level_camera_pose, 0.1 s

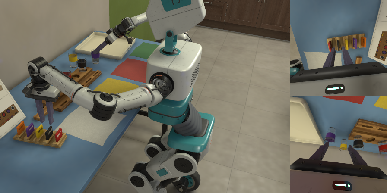R -244 832 1771, -67 71 22, -31 0 -95, 84. L -381 848 1079, 0 100 1, -98 0 21, 28. Base. Camera 961, 2 55 83, 100 -4 0
R439708693433571522469500405084 L405712520500600501402500521028 B500500500

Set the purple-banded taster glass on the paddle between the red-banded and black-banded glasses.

R440710701433571524466500406084
